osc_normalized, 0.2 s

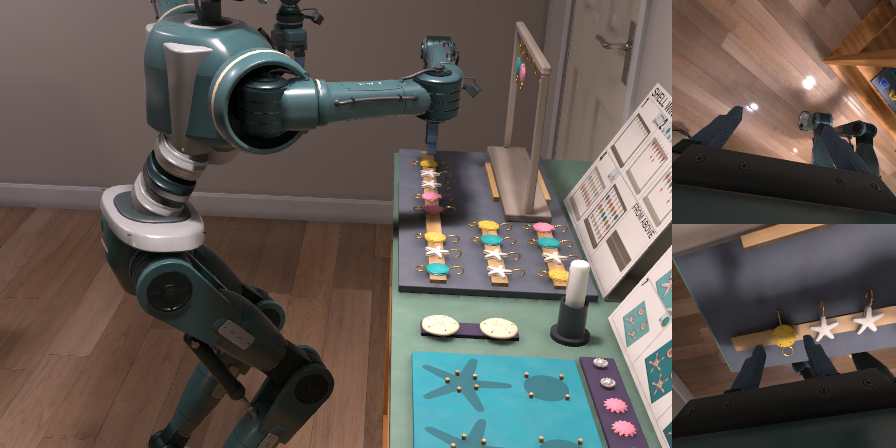R 513 -21 75, 1 3 -100, -46 -89 -3, 53. L 362 431 130, 0 0 -100, 0 -100 0, 110. Base. Camera -469 -1621 722, 39 82 -41, 91 -42 2

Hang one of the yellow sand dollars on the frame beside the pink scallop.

[-0.002, 0.003, -0.091, -0.003, 0.006, -0.007, 0.03, 0.000, 0.000, 0.000, 0.000, 0.000, 0.000, -1.00, 0.000, 0.000, 0.000]
